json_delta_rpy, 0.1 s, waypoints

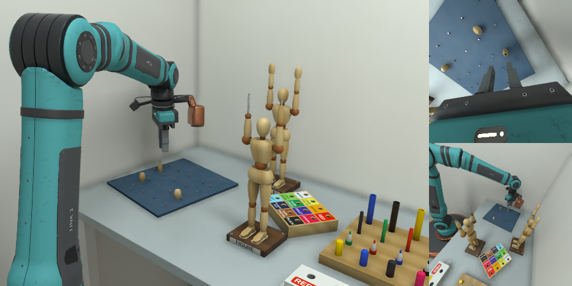R 651 316 101, 0 -1 -100, 50 87 -1, 26. Camera -200 -627 577, 71 61 -34, 66 -75 2

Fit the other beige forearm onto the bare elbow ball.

{"arm": {"position": {"x": -0.9, "y": 20.5, "z": -34.8}, "rotation": {"roll": 0.4, "pitch": 0.0, "yaw": -0.4}}}
